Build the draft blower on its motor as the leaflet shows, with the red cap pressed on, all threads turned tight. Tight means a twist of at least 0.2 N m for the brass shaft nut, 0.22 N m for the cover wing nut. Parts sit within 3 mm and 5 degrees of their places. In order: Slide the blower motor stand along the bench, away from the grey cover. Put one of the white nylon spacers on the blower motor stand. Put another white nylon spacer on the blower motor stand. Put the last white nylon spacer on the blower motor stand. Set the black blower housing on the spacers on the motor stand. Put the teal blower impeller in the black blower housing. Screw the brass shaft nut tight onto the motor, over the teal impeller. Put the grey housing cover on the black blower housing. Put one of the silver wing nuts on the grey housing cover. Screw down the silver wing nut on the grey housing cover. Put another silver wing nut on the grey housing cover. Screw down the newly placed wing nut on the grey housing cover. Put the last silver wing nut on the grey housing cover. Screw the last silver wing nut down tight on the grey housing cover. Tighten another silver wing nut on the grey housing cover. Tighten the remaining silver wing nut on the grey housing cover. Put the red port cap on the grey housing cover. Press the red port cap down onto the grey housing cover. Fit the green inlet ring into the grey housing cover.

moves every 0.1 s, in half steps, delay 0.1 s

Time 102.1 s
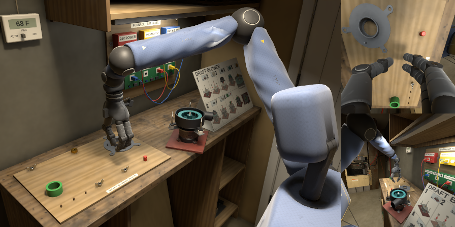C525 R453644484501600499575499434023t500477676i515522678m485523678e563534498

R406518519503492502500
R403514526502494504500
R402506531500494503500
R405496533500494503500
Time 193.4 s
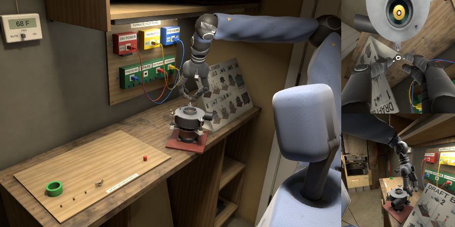C525 R529617555494595532401491509027t500474677i515525679m485522677e642538514

hold
Rt500503499i500496499
R501498496i500495499m500499500
R499496494
Rt500503499
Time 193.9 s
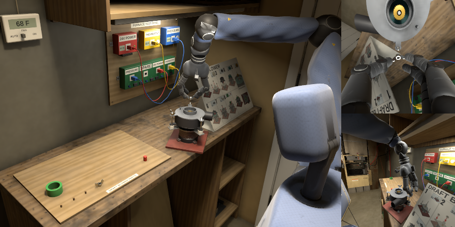C525 R529617555494595532401491509027t500474677i515525679m485522677e641538514

hold
hold
R499500487
R500502480i500496499
R500504480
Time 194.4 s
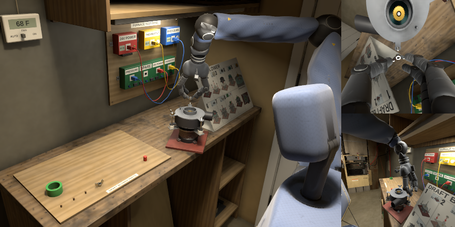C525 R529617554494595532401491509026t500474677i515525679m485521677e641537514

R499506484m500501500
R500510490
R501510496
R500510497
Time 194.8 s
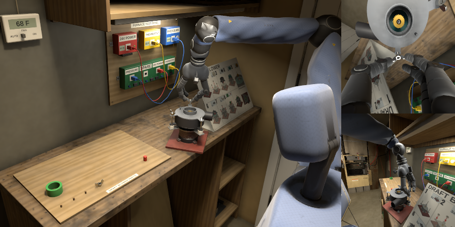C525 R529619551494595532401491509027t500474677i515525679m485522677e641538514

R501510496i500495498m500499500
hold
hold
Ri500495499
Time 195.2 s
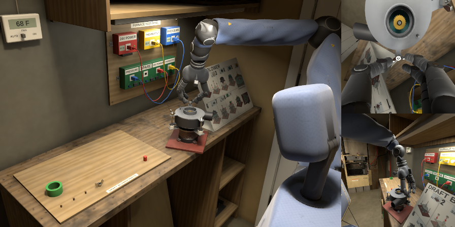C525 R529622551494595532401491509027t500474677i515525678m485522677e642539515

hold
Ri500496499
Rt500501500i500499500
R500498497t500499500i500501500m500501500
